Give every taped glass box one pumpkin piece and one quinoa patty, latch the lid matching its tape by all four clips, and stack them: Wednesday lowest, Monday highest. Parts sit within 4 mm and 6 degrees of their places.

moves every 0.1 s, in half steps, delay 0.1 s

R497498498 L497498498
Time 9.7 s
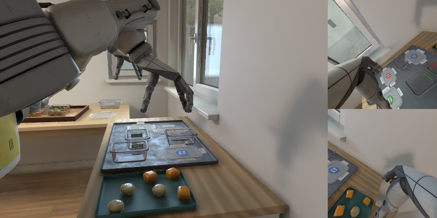C513 R501528391500600500600500509104t509490633i525612635m507613635r489613631e459496305 L453516520500600500400500491104t509510633i525388635m506387635r489387631e363519542

B500504500
B499516500
B498531500
R498498508 B497543500
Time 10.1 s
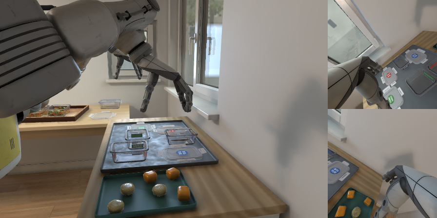C513 R501528394500600500600500509104t509490633i525612635m507613635r489613631e459496307 L453515523500600500400500491104t509510633i525388635m506387635r489387631e363520545

B496551500
B495554500
B496552500
B497544500
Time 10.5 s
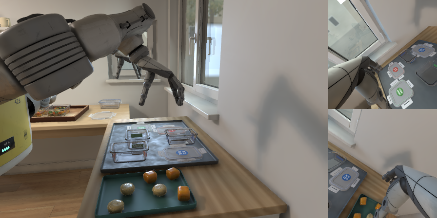C513 R497528417500600500600500509104t509490633i525612635m507613635r489613631e456496328 L449516547500600500400500491104t509510633i525388635m506387635r489387631e359520565

B498532500
B499517500
hold
hold
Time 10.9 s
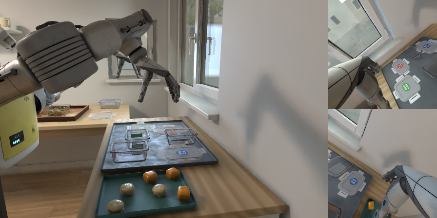C513 R495528429500600500600500509104t509490633i525612635m507613635r489613631e453496341 L447516558500600499400500491104t509510633i525388635m506387635r489387631e357519580

R498498496
hold
hold
hold
